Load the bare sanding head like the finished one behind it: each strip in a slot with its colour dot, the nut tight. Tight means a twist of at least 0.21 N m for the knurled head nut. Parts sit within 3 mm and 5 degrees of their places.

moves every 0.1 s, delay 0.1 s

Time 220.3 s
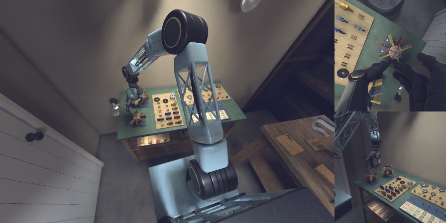C551 R446676407495599485409489459016t500481675i530579678m500521678r470519678e515533358

R565498501500542499500
R565499500500542499500
R564500500499542499500
R563503500499542499500
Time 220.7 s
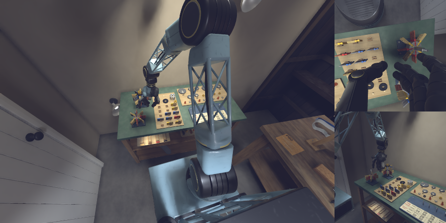C551 R473675407488599490403490520016t500481675i530579678m500521678r470519678e527523348

R563508500499542499500
R563517500500542499500
R564528501500542499500
R563539501500542499500
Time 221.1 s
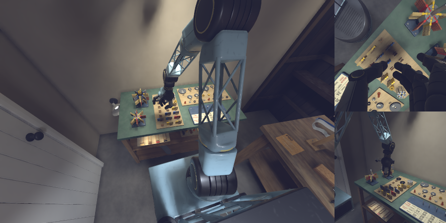C551 R496680407485599497427490568016t500481675i530579678m500521678r470519678e532520344

R561546500499541499500
R552549499499535499500
R541547500500527499500
R524541500501516499500
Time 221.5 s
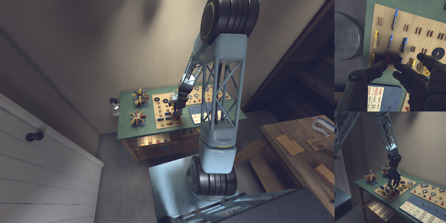C551 R520699407486599504474492596016t500481675i530579678m500521678r470519678e539526352

R510532500501507500500
R501520500
R500510500
hold
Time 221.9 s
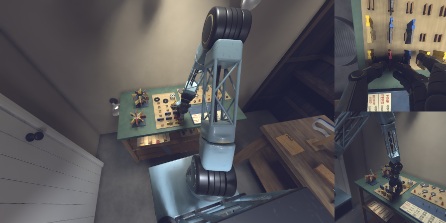C551 R524711407486599506485492598016t500481675i530579678m500521678r470519678e543535363

hold
hold
Rt500507500m500491499
hold
Rm500491499
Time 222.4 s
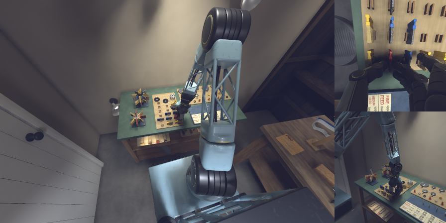C551 R524711407486599506484491598010t500483675i530579678m500517678r470519678e543535363

Rm500493499
Rm500494499
Rt500502500m500491498
Rt500503500m500491498
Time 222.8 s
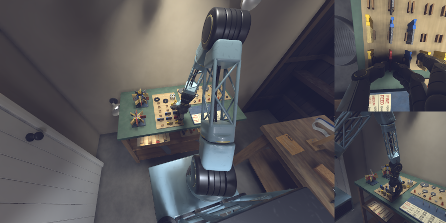C551 R524711407486599506484491598001t500486676i530579678m500511677r470519678e543535363

Rt500504500m500490498
Rt500506500m500490497
Rt500508498m500489495
Rt500509497
hold
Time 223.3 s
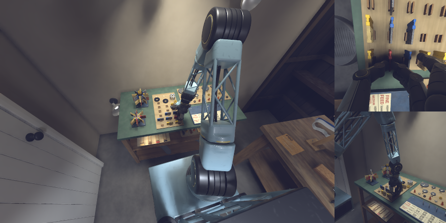C551 R524711407486599507484491598000t500486677i530579678m500509678r470519678e543535363

hold
R499495500
R499487500500499500500
R495469499500495500500
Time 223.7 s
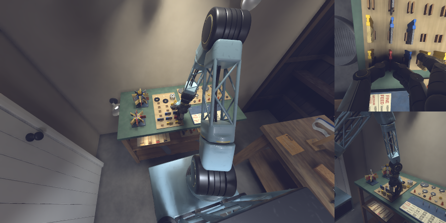C551 R524711407486599506484491598000t500487677i530579678m500510678r470519678e543534362

R487453498500489500500e485470465
R471443497500475500500e482467459
R454440495500461499500e485472461
R444440494499452499500e488477465
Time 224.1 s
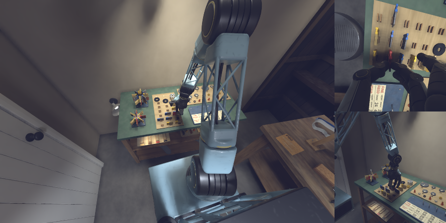C551 R516690407485599503459491591000t500487677i530579678m500510678r470519678e537520345

R439443494499447500500e490484473
R436455493499445500500
R435469493499444500500
R435485493499444500500
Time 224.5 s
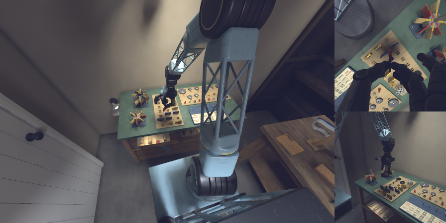C551 R494670404487599494412492547000t500487677i530579678m500510678r470519678e533516337

R435495494499445500500
R435501493499446501500
R436501492499446501500
R437500492500445501500
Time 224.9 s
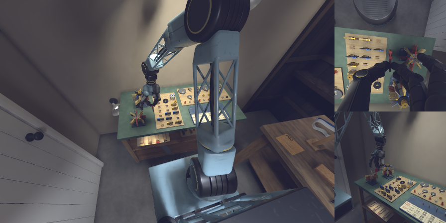C551 R464666400498599485409492460000t500487677i530579678m500510678r470519678e523524348

R436500492500446501500
R436501491500446500500
R438502491500447500500
R444508492501452501500
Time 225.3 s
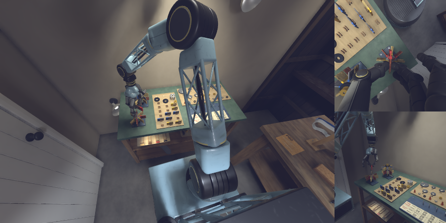C551 R441666398508599486457491410000t500487677i530579678m500510678r470519678e514531355

R453516494501460501500
R471528496500475501500
R486538498500488501500
R497541500
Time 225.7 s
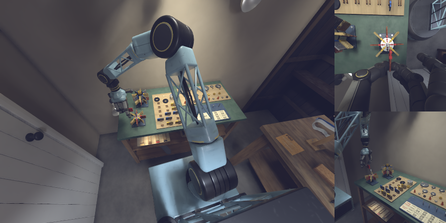C551 R421675395514599492514490402000t500487677i530579678m500510678r470519678e500545364

R500536499501499500500
R500524499
R501511500
R502503501
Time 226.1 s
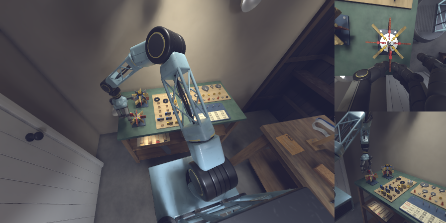C551 R420688395515599493517491402000t500487677i530579678m500510678r470519678e497550366

R501502500
hold
hold
hold
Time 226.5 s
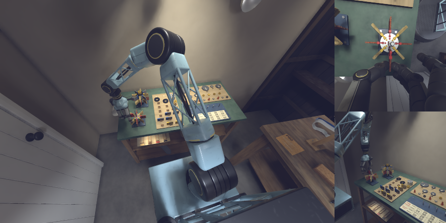C551 R420689395514599494516491402000t500487677i530579678m500510678r470519678e496550367

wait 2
R500500500501500500500
R500500500502500500500
R500501500
R500503500
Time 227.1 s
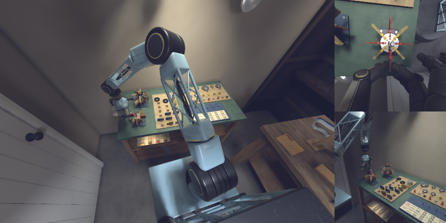C551 R420689395514599495516493402000t500487677i530579678m500510678r470519678e496550366

R500504500
R500504500
hold
R501501500
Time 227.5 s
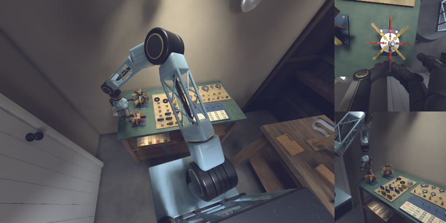C551 R420690395514599495516493402000t500487677i530579678m500510678r470519678e496550366

hold
R500500500
hold
hold
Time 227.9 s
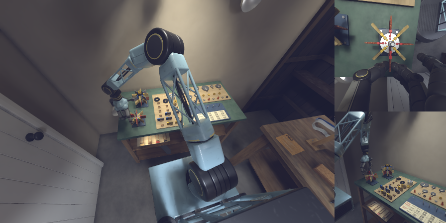C551 R420691395514599495516493402000t500487677i530579678m500510678r470519678e495551366

R500504500
R500508500
R500513500
R500514500
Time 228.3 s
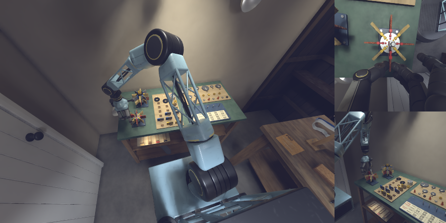C551 R420693395514599495516493402000t500487677i530579678m500510678r470519678e495552367

R501514500
R500513500
R500509500
R500505500
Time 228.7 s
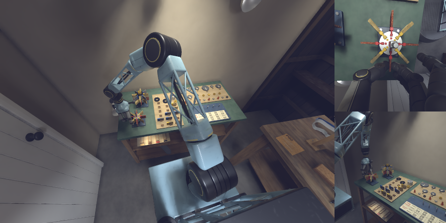C551 R420699395514599495516493402000t500487677i530579678m500510678r470519678e493555369

hold
hold
hold
Rt500490500m500507499
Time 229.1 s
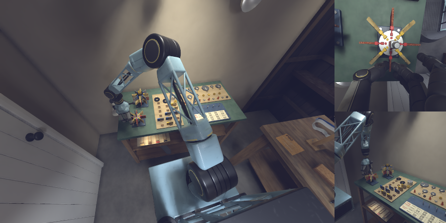C551 R420700395514599495516493402000t500487677i530579678m500510678r470519678e493556369

Rt500488499
Rt500489498m500507499
Rt500494499m500509500
Rt500501500m500506501
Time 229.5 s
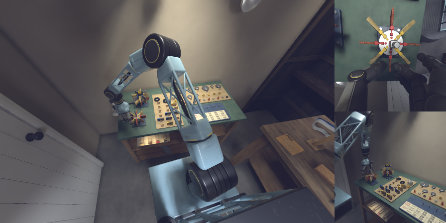C551 R420700395514599495516493402016t500477676i530579678m500516677r470519678e493556369

Rt500504500m500503501
hold
Rt500503500
Rt500502500
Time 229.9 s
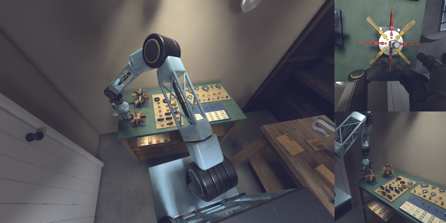C551 R420700395514599495516493402016t500481676i530579678m500521678r470519678e493556369

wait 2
R501494500
R501486500500501501500
R502469502500502501500
R506454505500506500500
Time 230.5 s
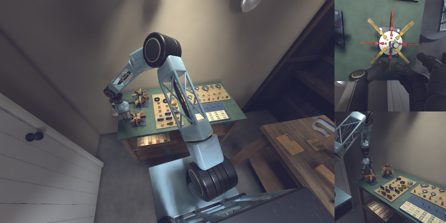C551 R421696395514599495515493401016t500481676i530579678m500521678r470519678e495552367

R517450514500518501500
R529457524500531501500
R538473533500540502500
R538488534501541501500
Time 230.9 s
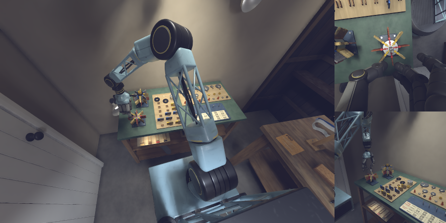C551 R429677403510599492484494401016t500481676i530579678m500521678r470519678e506541362

R528498525501531501500
R515500514500517500500
R507500505500507500500
hold
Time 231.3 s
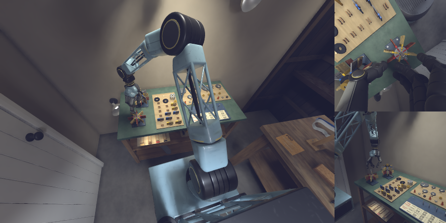C551 R439675411505599490448494415016t500481676i530579678m500521678r470519678e511539362

hold
hold
Rr500501501
Rt500490504i500507499m500510503r500516505
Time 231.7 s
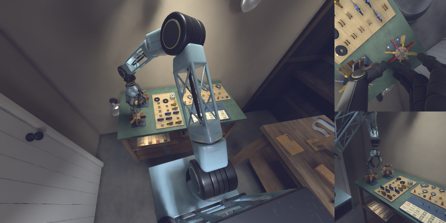C551 R439675412505599490447494415016t500481676i530579678m500521678r470519678e511539362

Rt500469508i500523494m500533507r500549506
Rt500441505i500532488m500553504r500579494
Rt500439498i500535483m500554498r500585477
Rt500452493i500526484m500541493r500559475
